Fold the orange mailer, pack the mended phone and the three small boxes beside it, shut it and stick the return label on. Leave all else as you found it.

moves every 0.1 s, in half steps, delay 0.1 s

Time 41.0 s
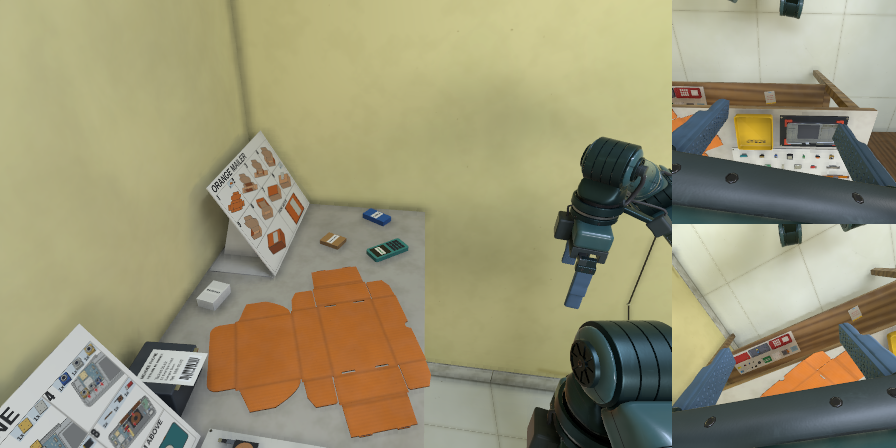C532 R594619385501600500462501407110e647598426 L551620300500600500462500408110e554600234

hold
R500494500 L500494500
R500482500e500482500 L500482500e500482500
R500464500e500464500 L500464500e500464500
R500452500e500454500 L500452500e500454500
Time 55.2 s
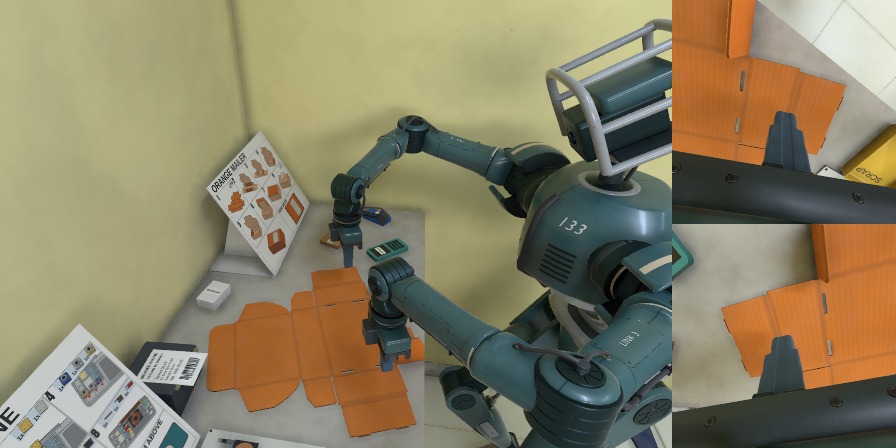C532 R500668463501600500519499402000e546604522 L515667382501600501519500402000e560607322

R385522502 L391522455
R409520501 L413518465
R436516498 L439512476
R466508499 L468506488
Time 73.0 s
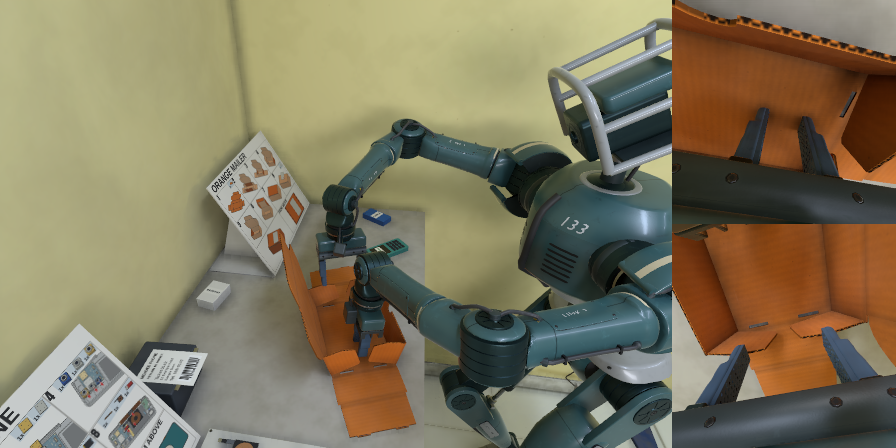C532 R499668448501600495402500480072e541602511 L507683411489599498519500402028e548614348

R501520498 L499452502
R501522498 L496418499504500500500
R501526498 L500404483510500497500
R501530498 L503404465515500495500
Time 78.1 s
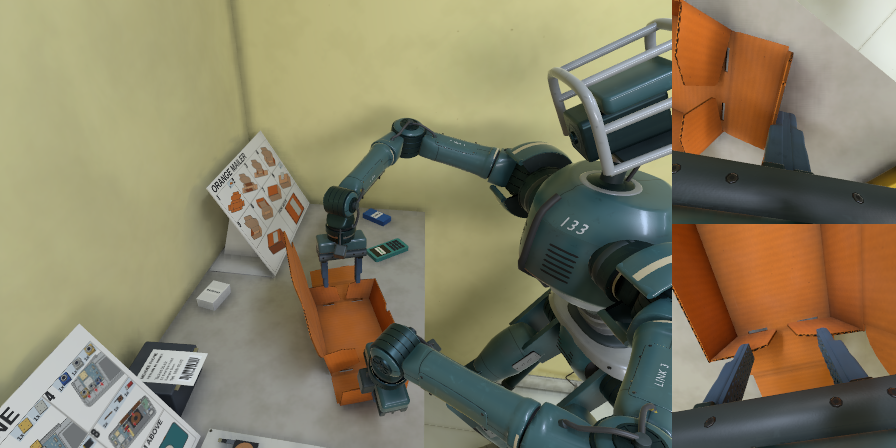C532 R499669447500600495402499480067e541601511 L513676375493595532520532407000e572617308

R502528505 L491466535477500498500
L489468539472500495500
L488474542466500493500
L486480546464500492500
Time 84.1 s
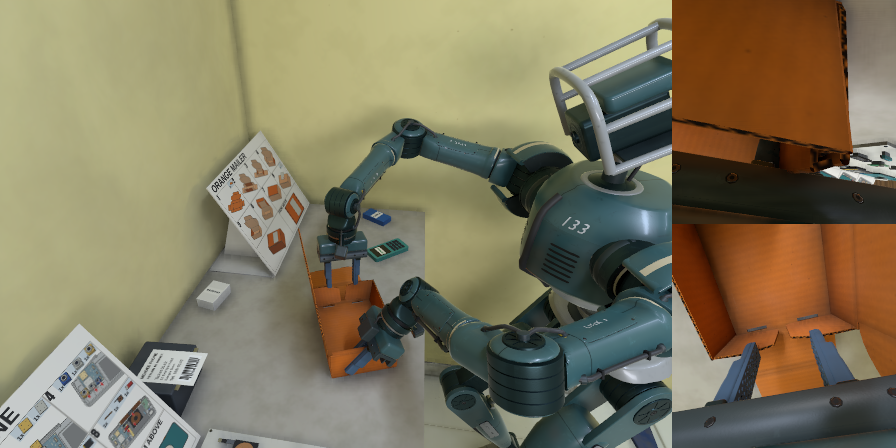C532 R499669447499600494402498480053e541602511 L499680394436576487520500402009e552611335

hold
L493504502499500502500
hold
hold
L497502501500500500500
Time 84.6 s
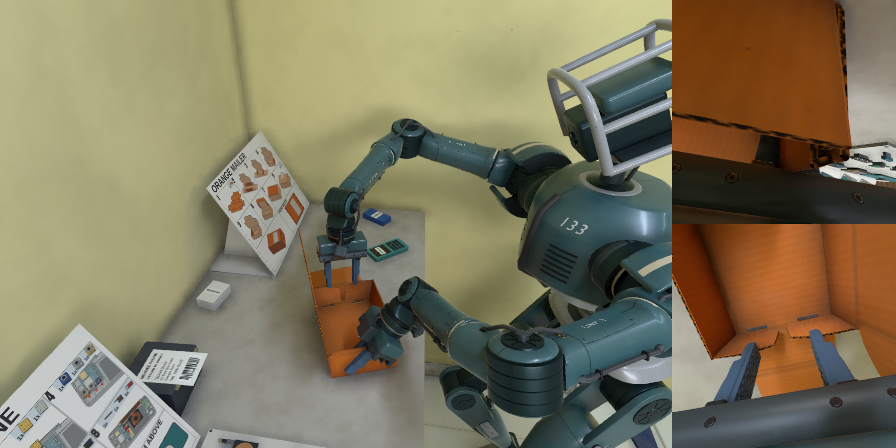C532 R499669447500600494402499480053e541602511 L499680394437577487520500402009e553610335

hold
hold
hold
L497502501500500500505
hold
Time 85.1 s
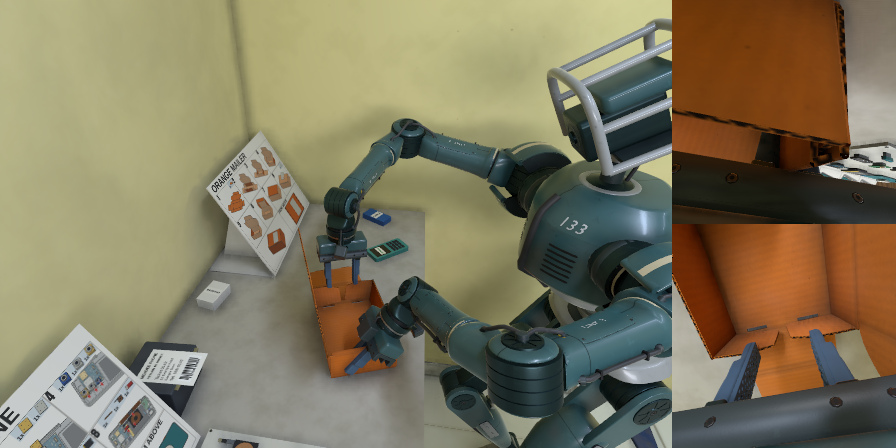C532 R499669447500600494402499480053e541602511 L499680394437577487520500402009e553610334

hold
hold
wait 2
L498520499499498502494
L498530499
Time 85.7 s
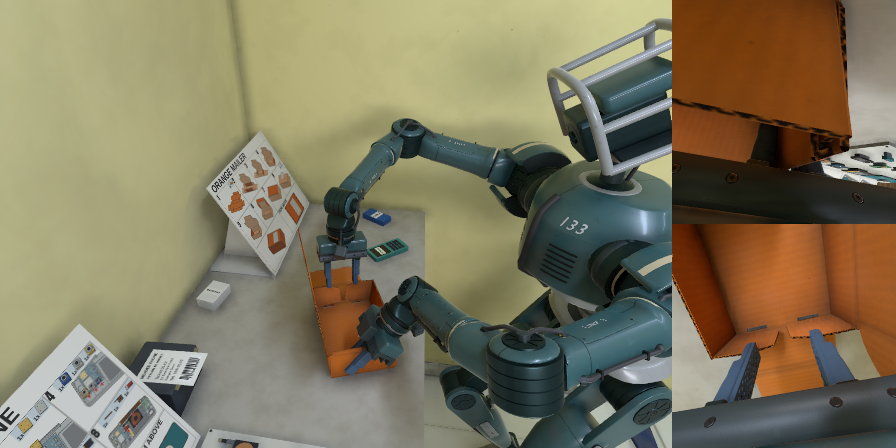C532 R499669447500600494402499480053e541602511 L499680394437577488520501402011e553610334

L498524499
L497516501
L497508501
L497500501498498499497
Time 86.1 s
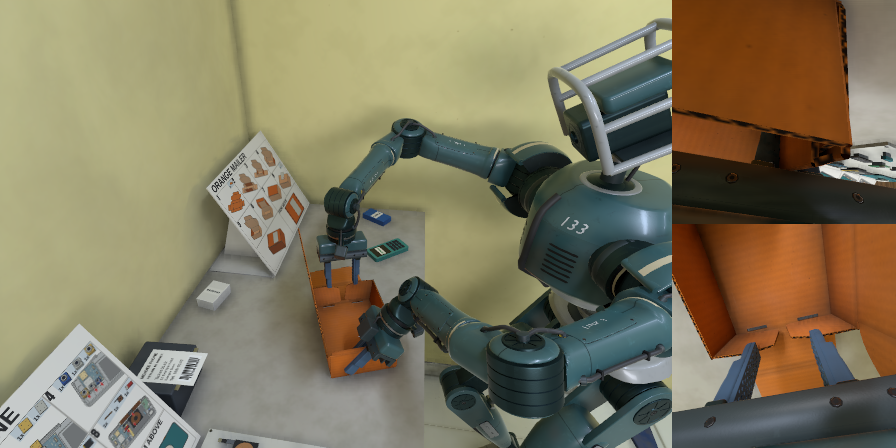C532 R499669447500600494402499480053e541602511 L499680394437577487520500402009e553611334

L497494501
L497488501
L497490501
hold
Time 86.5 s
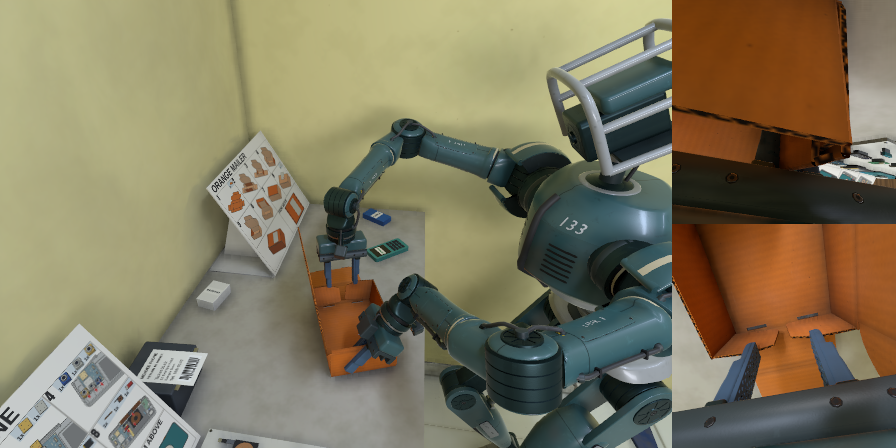C532 R499669448500600494402499480053e541602511 L499679394437577486520498402009e552610335

L497496501
hold
hold
hold
hold
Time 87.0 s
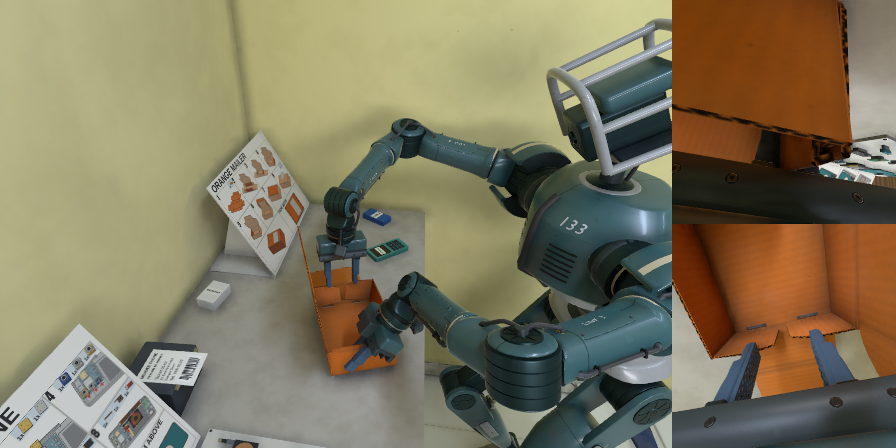C532 R499669448500600495402499480053e541601511 L499678394438577485521498402009e552609335

L497508501
L497516501
L497520501
L497522501
L497526501
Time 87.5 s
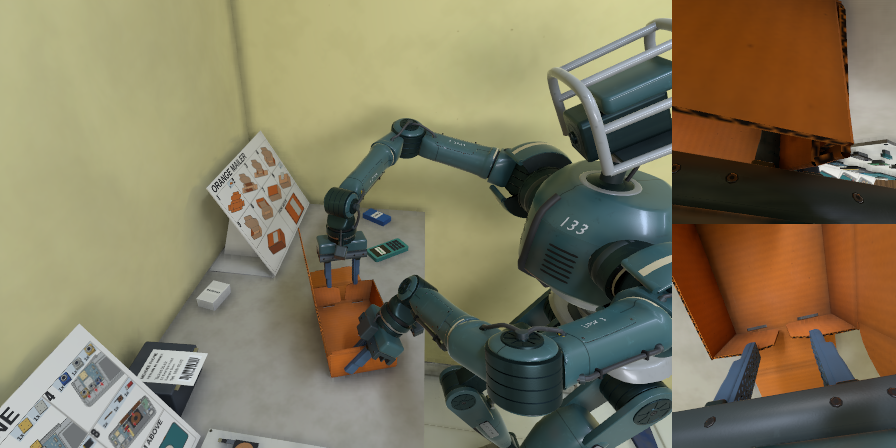C532 R499669447500600495402499480053e541602511 L499680394437577487520499402008e552610335

L497532501
L497540501
L497546501
L497548501
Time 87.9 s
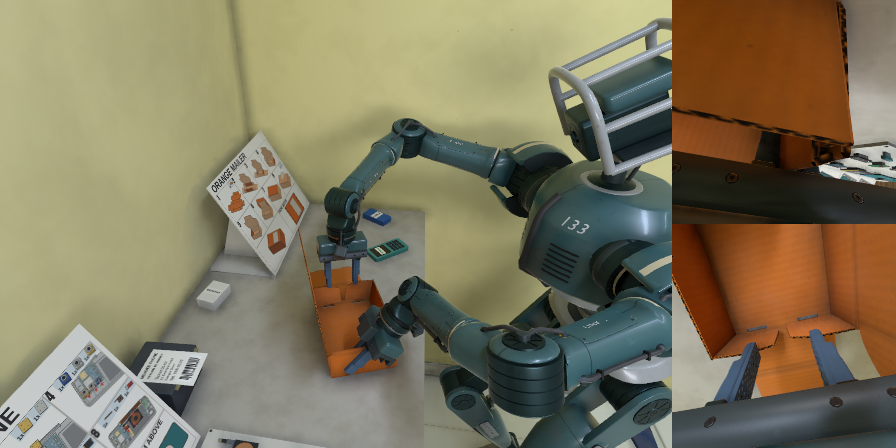C532 R499669447500600494402498480053e541602511 L499680394437577487520500402008e553611335

hold
hold
L494506500501500498500
hold
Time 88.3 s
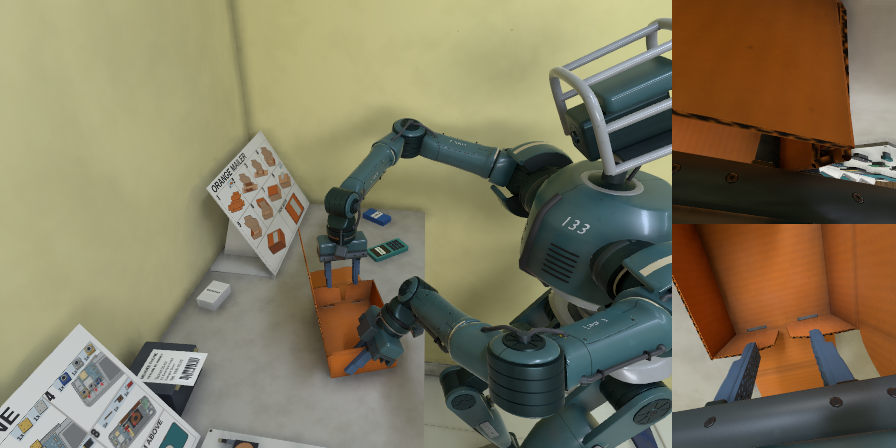C532 R499669447499600494402498480053e541602511 L499680394437576487520500402009e552611335

hold
hold
hold
L497502501500500500500
hold
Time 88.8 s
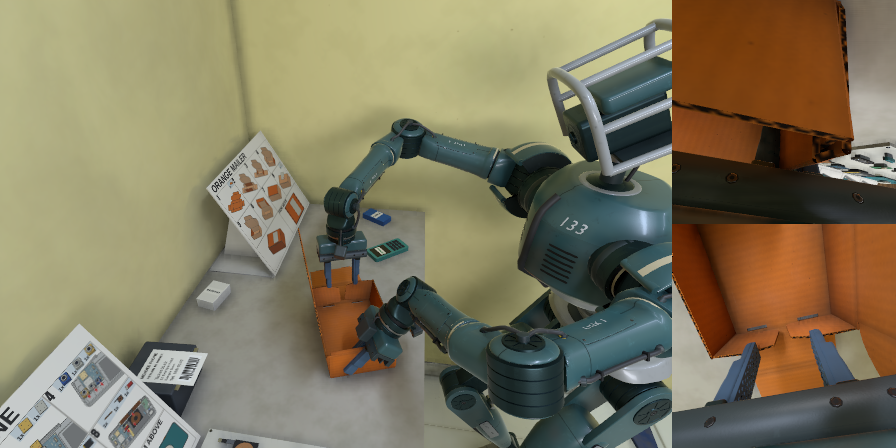C532 R499669448500600494402499480053e541602511 L499680394438577488520500402008e553610334

hold
hold
L497502501500500500500
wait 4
L498502499500500500505
hold
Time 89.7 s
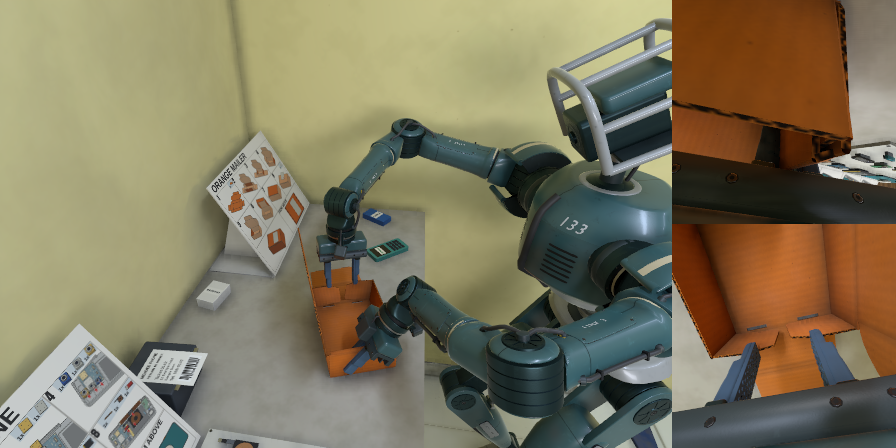C532 R499669448500600495402499480053e541602511 L499680394438578488519500402008e553610334

hold
hold
L498504499
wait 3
L500518500499498502495
L501530503
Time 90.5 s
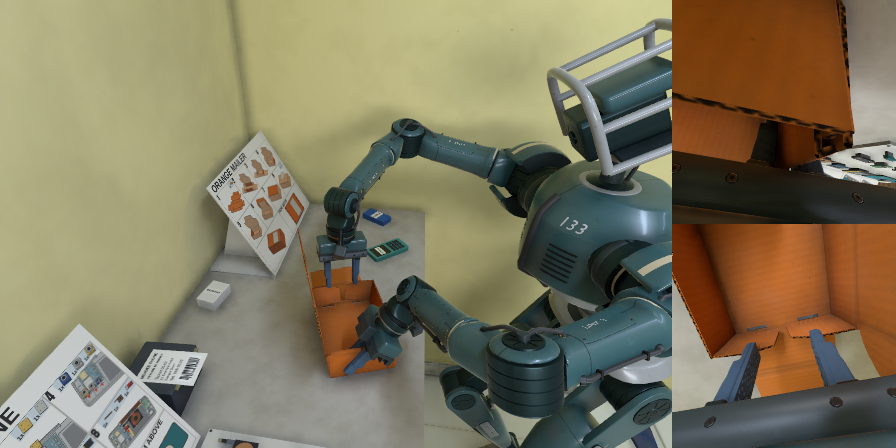C532 R499669448500600494402499480053e541602511 L499680394438577488519500402014e553610334

L502524501500498500500
L501516503500498500497
L501508503
L501500503
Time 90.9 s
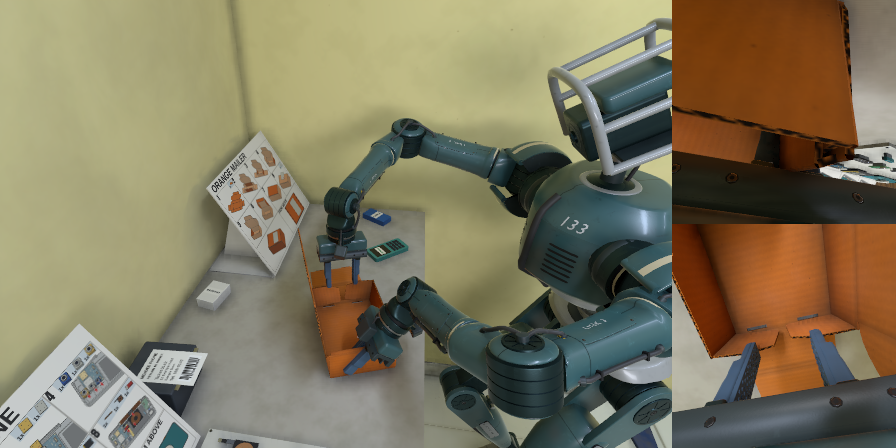C532 R499669448500600494402499480053e541602511 L499680394437577487520500402009e553611334

L501492503
L499486502
L499486504499500502500
hold
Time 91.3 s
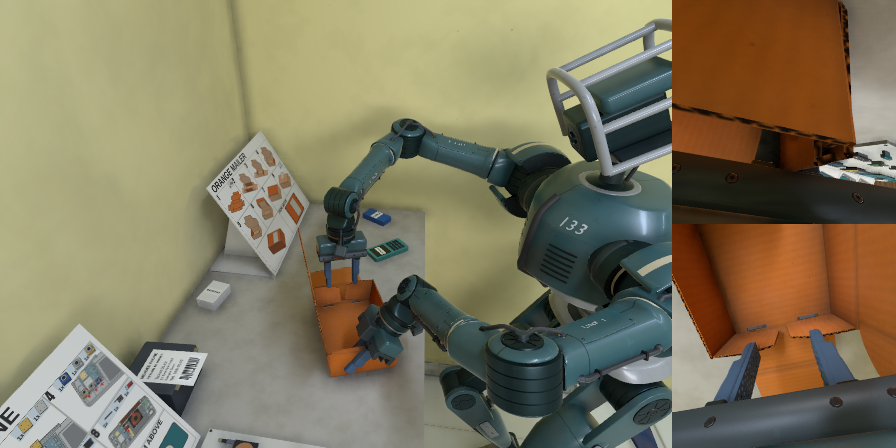C532 R499669448500600494402499480053e541602511 L499679394438577486521499402009e552610335

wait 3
L497498501
hold
hold
L497506501
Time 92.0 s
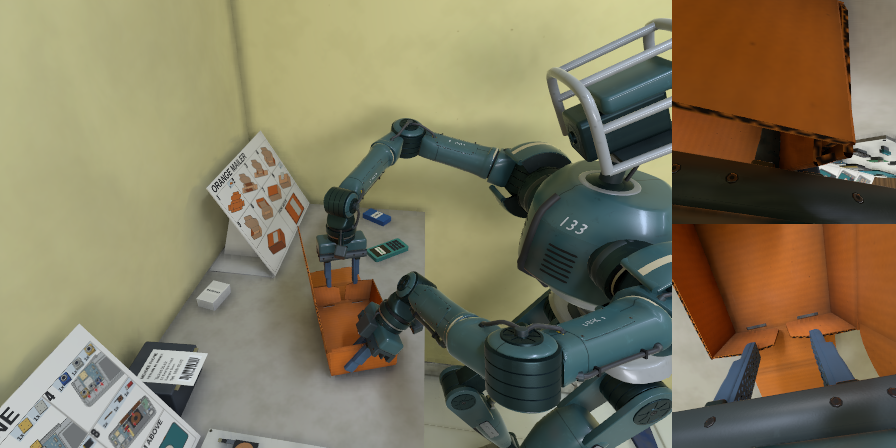C532 R499669448500600495402499480053e541601511 L499678394438577485521498402009e552609335

L497514501
L497520501
L497522501
L499524504
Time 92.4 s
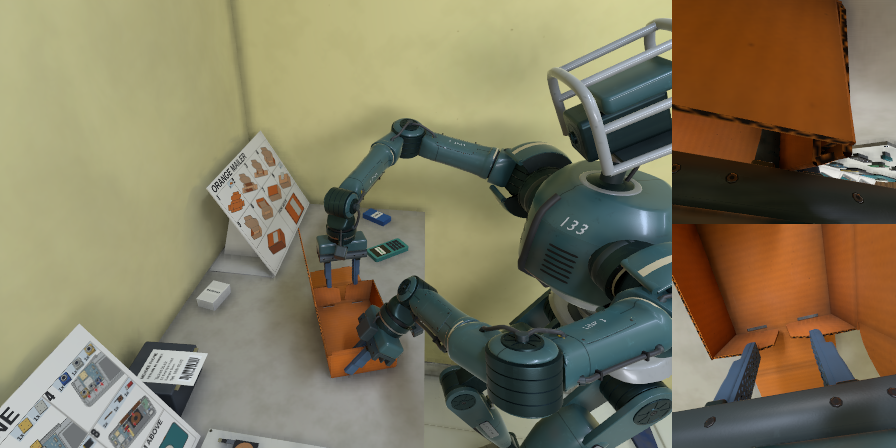C532 R499669447500600495402499480053e541602511 L499680394438577487520500402009e553611335

L499530504
L499538502
L499544502
L499546502
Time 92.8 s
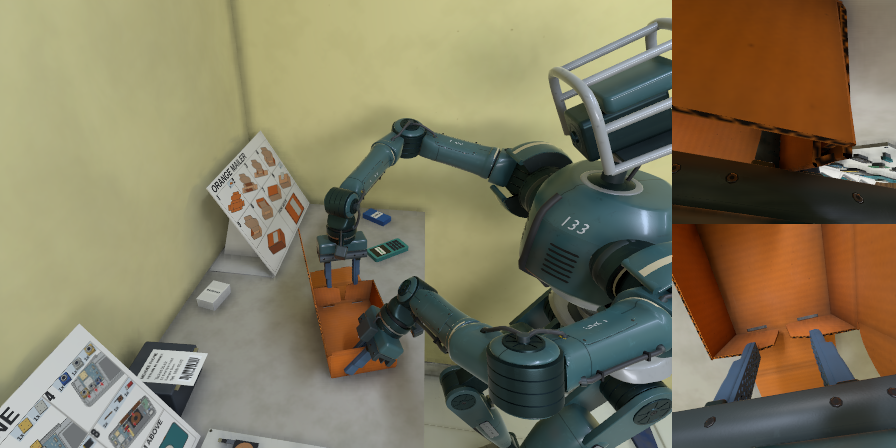C532 R499669447500600494402498480053e541602511 L499680394437577487520500402009e553611334

hold
hold
L496506500501500498500
hold
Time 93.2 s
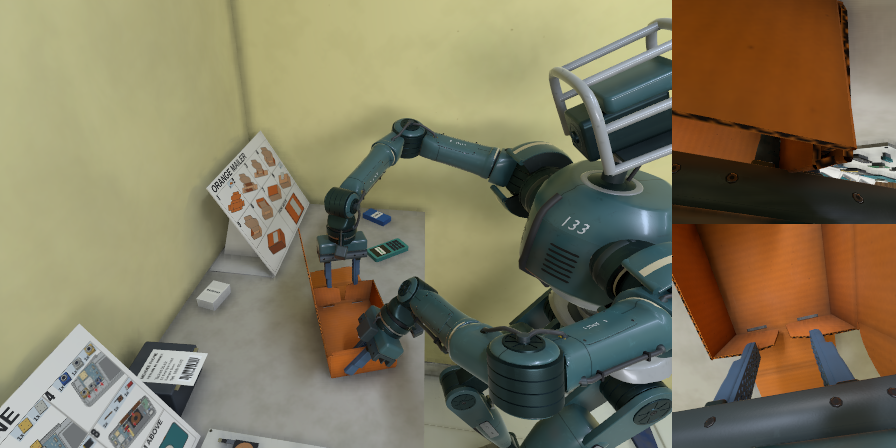C532 R499669447500600494402498480053e541602511 L499680394438577487520500402009e552611334

L493504502
hold
hold
L497502501500500500500
hold
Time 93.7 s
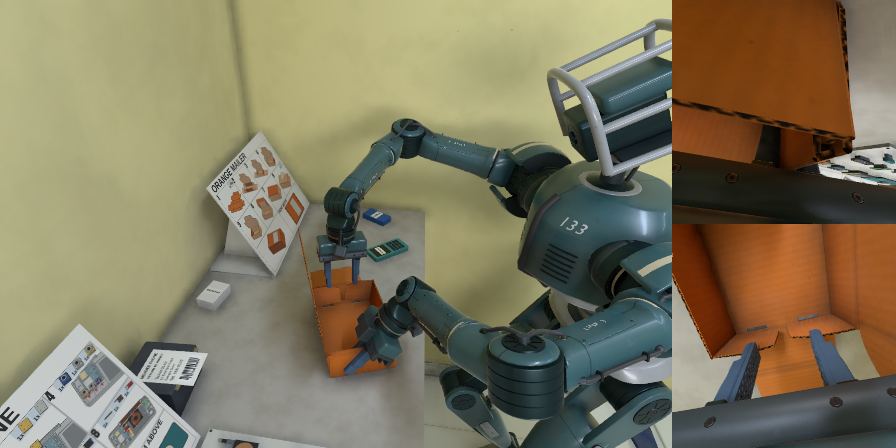C532 R499669447500600494402499480053e541602511 L499680394439578488520500402009e553611334

hold
hold
L497502501500500500500
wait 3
L498502499500500500505
hold
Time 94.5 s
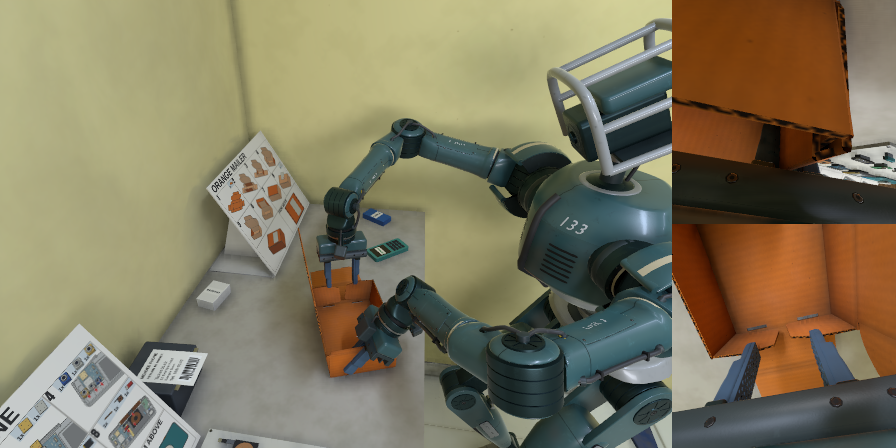C532 R499669448500600494402499480053e541602511 L499680394439578488519500402010e553610334

L498504499
L498504499
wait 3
L498504499500500500496
hold
hold
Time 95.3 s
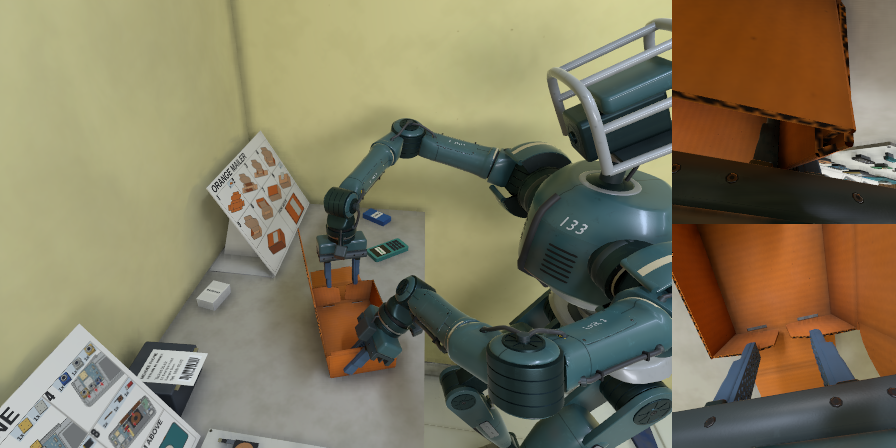C532 R499669447500600494402499480053e541602511 L499680394439578488519500402010e553610334

L498504499500500500497
hold
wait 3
L497508501
L497532501499498502504
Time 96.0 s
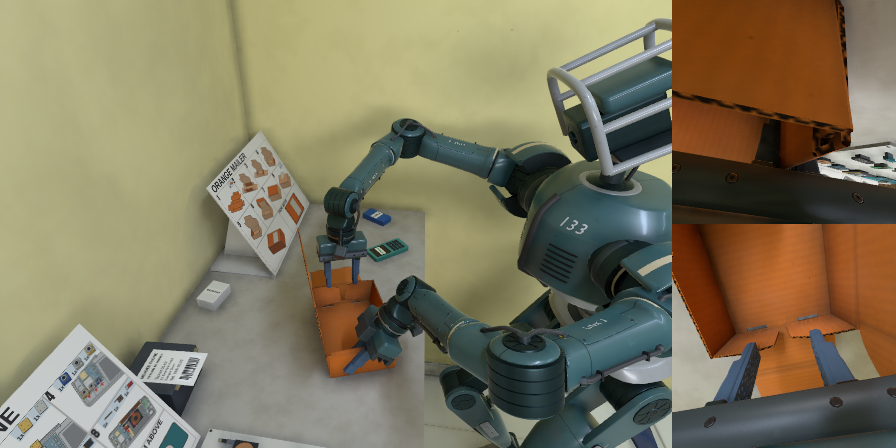C532 R499669447500600494402499480053e541602511 L499680394439578488519500402009e553610334

L499558502498496506500
L502564501498496506497
L502568501
L503574499496496505500
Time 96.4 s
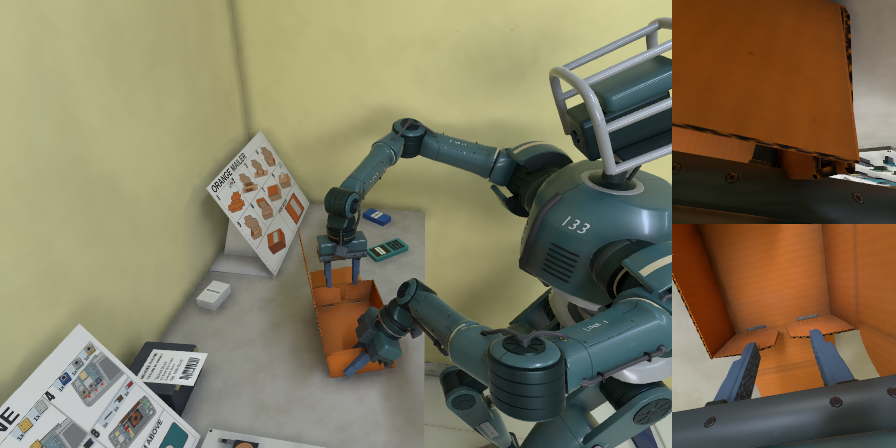C532 R499669447499600494402498480053e541602511 L499681394438577489520502402011e553612334

R494506500501500498500 L494506500500500500497
hold
hold
R499508502500500500500
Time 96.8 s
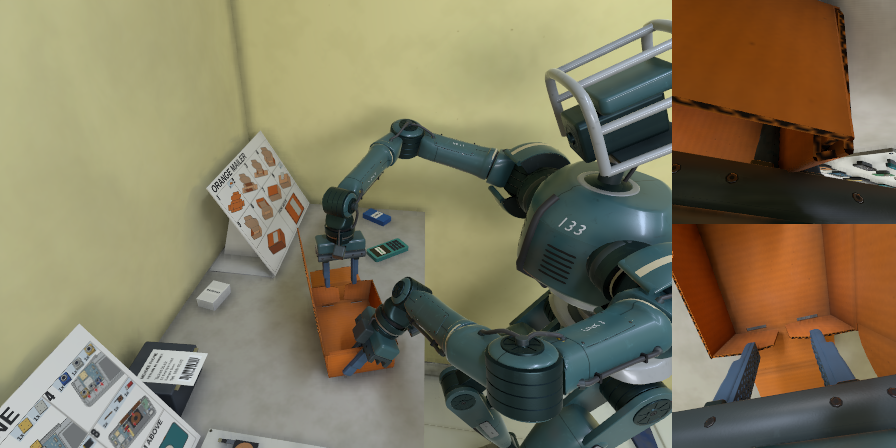C532 R498669448500600495402499480054e541602511 L498681394441580489519501402009e553611334

hold
L495508502500498506503
R499514502 L497512501
R499518502 L497516501
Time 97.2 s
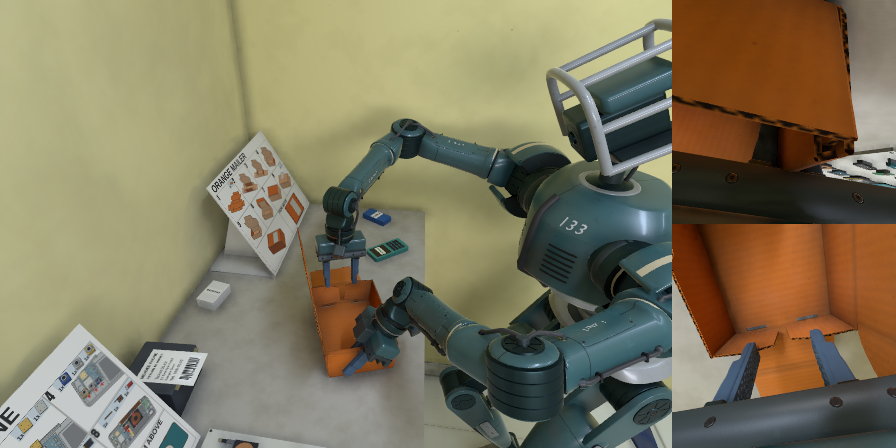C532 R498669448500600494402499480054e541602511 L498681394440579489520502402012e553611334

R499520502 L497522501
R499522502 L498528499
L498532499
L498532499
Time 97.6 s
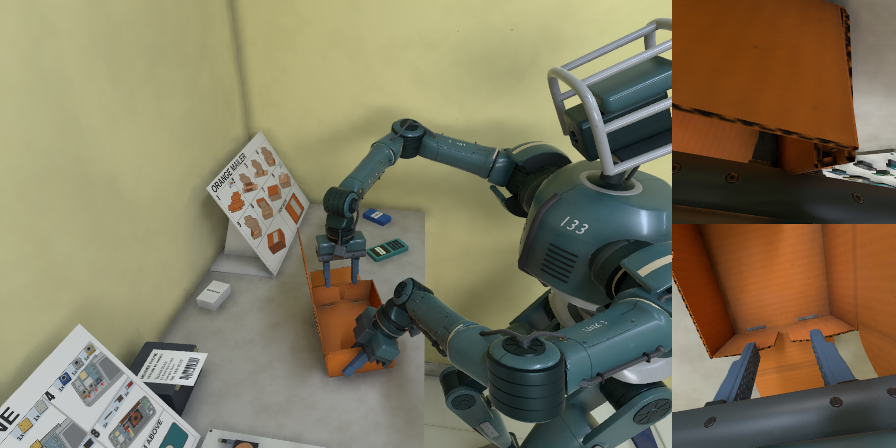C532 R498669448499600494402498480054e541602511 L498681394439579490520503402012e553612334

hold
hold
hold
L494520498494500509497
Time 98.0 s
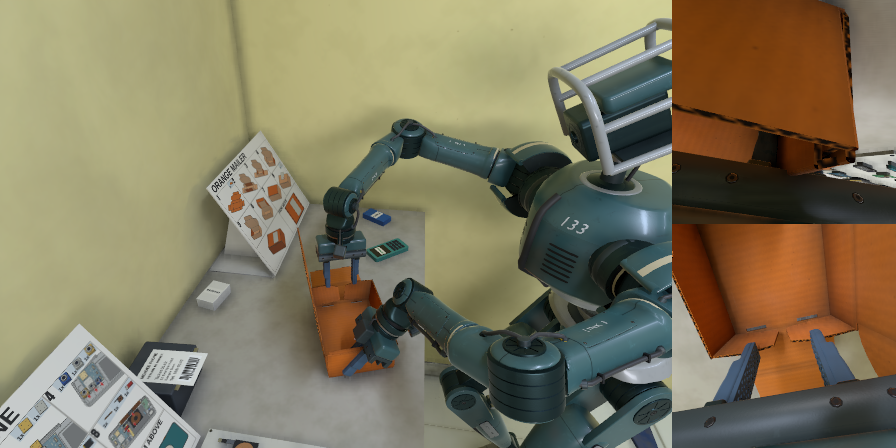C532 R498669448499600494402498480054e541602511 L498681394440580490520503402012e553612334

L494510498491500512500
R499522502 L493500497490500513500
L493492497492500514500
R499522502
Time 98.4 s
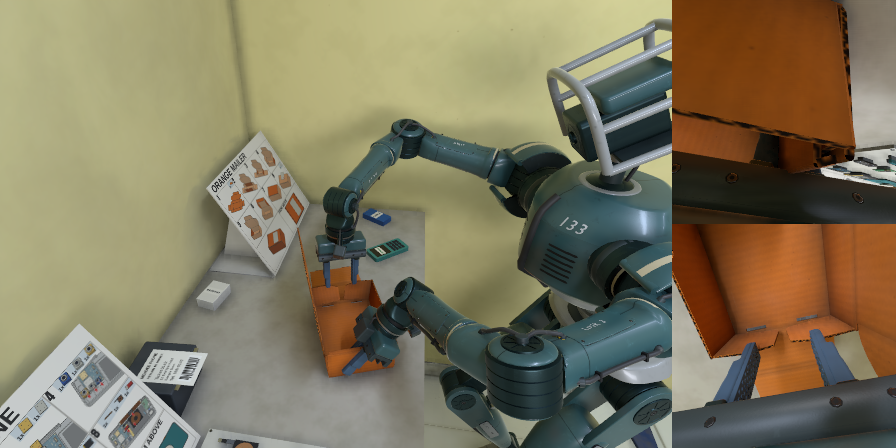C532 R498669448500600494402498480054e541602511 L498680394437577488519500402009e553611334

hold
L496508500
L496516499
L496524499
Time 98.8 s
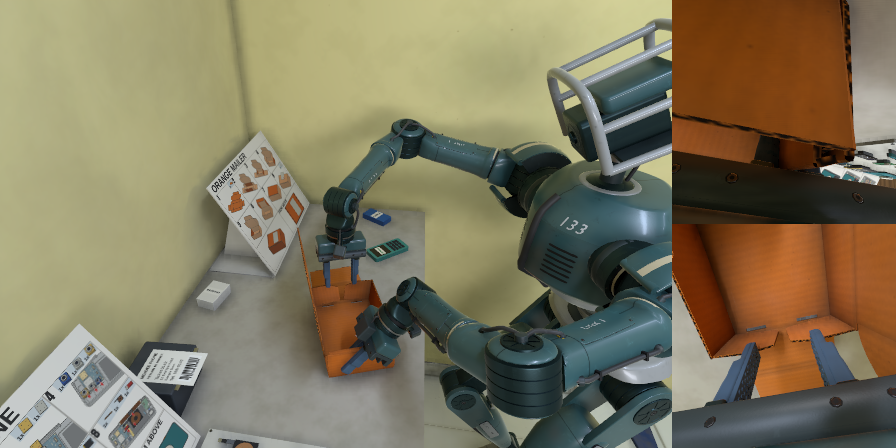C532 R498669448499600494402498480054e541602511 L497679394435575487519500402010e552611334

L498530499
L498536499
L496542499
hold
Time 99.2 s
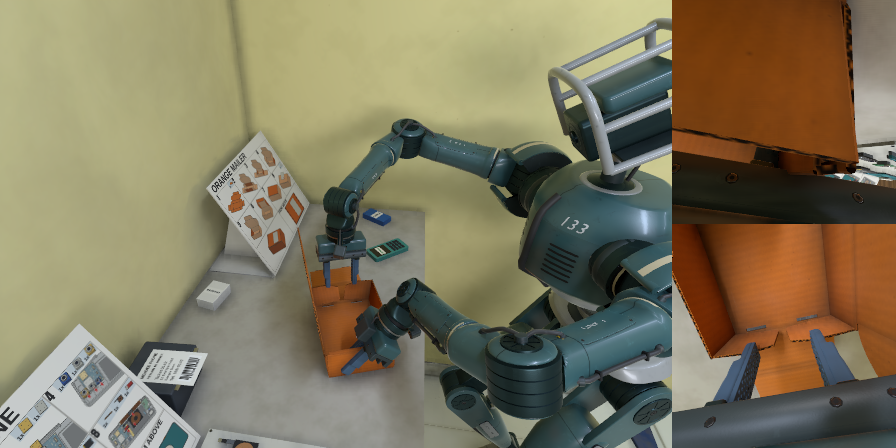C532 R498669448499600494402498480054e541602511 L497680394436575488519500402010e552612335

hold
hold
hold
L494540498495500507506
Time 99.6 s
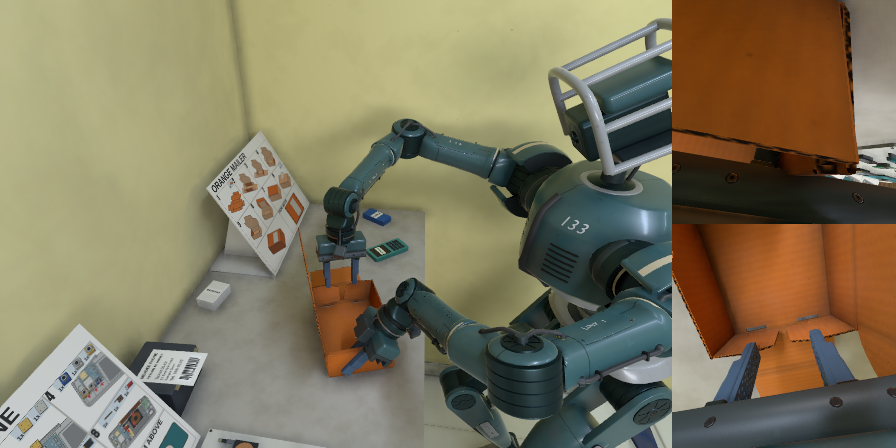C532 R498669448499600494402498480053e541602511 L498681394437576488519500402010e552612335

L494540498495500507503
L494542498
L495544496
hold
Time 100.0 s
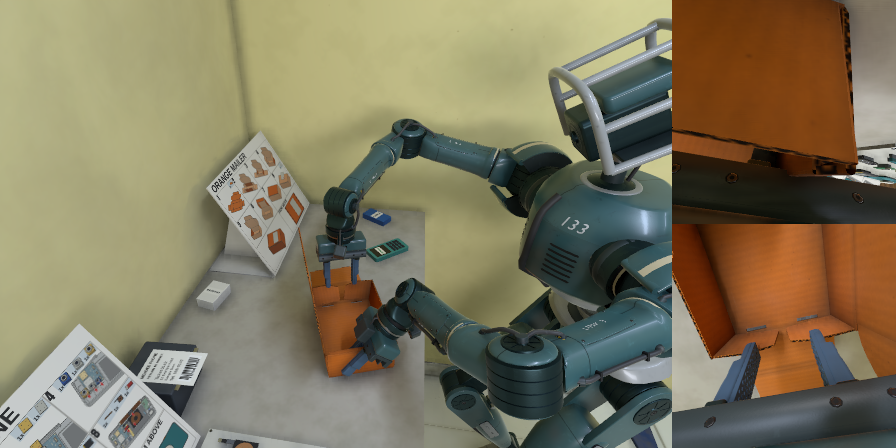C532 R498669448499600494402498480053e541602511 L498681394437577488519500402013e552612335

hold
hold
L495530496496498509500
L494518498
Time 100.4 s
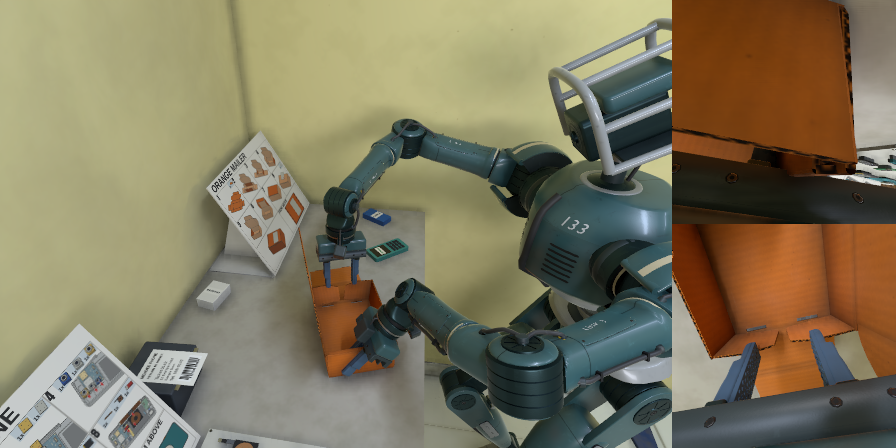C532 R498669448499600494402498480053e541602511 L498681394437577489519501402013e553612334

L496508499497500507500
L498500499499500502500
L504500500501500486500
L511504500504500467500
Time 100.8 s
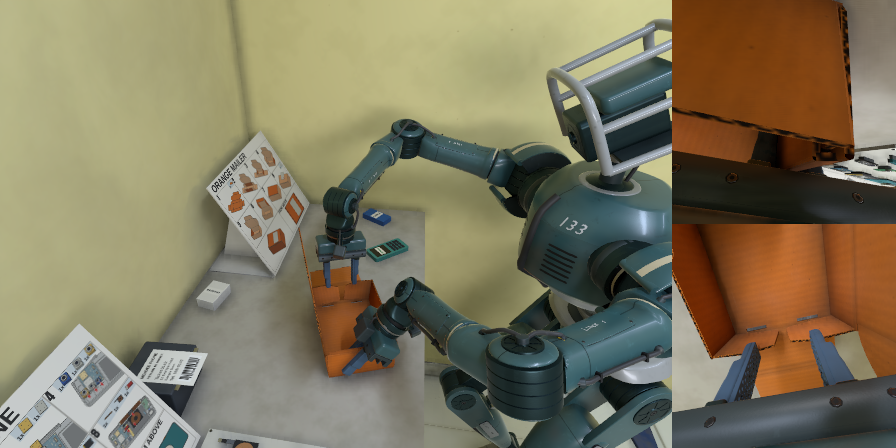C532 R498669448500600494402499480053e541602511 L499681394442581489518500402013e553611334

L514504503508500452500
L516506504509500445500
L516504504508500452500
L513504505508500464500
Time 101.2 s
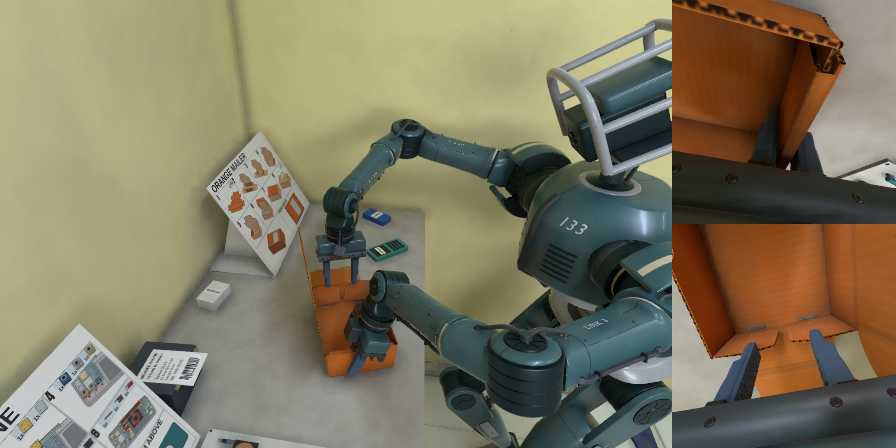C532 R498669448500600494402499480053e541602511 L502681395474597495519500402013e552610335

L506504502505500481500
hold
hold
hold
